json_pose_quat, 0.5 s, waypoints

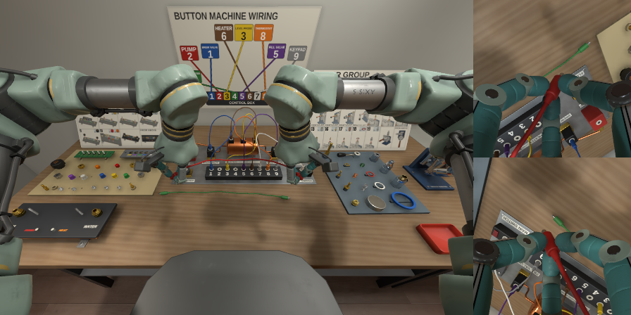R 410 -165 209, 7 -30 -95, 2 95 -30, 8, tips 0 -14 145, 11 6 145, -9 5 144. L 411 166 208, 6 29 -96, -2 96 29, 9, tips 0 15 145, 9 -6 145, -10 -7 144. Base. Head 0 42. Camera 109 1 549, 74 0 -68, 0 -100 0
{"right": {"position": [0.410, -0.165, 0.209], "rotation": [0.036, 0.007, 0.988, -0.150], "gripper": 0.008, "thumb": [0.000, -0.014, 0.145], "index": [0.011, 0.006, 0.145], "middle": [-0.009, 0.005, 0.144]}, "left": {"position": [0.411, 0.166, 0.208], "rotation": [0.033, -0.007, 0.989, 0.146], "gripper": 0.009, "thumb": [0.000, 0.015, 0.145], "index": [0.009, -0.006, 0.145], "middle": [-0.010, -0.007, 0.144]}, "base": [0.000, 0.000, 0.000], "head": [-0.001, 0.741]}

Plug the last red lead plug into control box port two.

{"right": {"position": [0.411, -0.164, 0.210], "rotation": [0.037, 0.007, 0.988, -0.149], "gripper": 0.000, "thumb": [0.000, -0.007, 0.142], "index": [-0.002, 0.000, 0.138], "middle": [0.004, 0.001, 0.137]}, "left": {"position": [0.411, 0.166, 0.210], "rotation": [0.034, -0.007, 0.989, 0.147], "gripper": 0.000, "thumb": [0.000, 0.012, 0.143], "index": [-0.007, -0.002, 0.136], "middle": [0.007, -0.003, 0.135]}, "head": [-0.003, 0.741]}
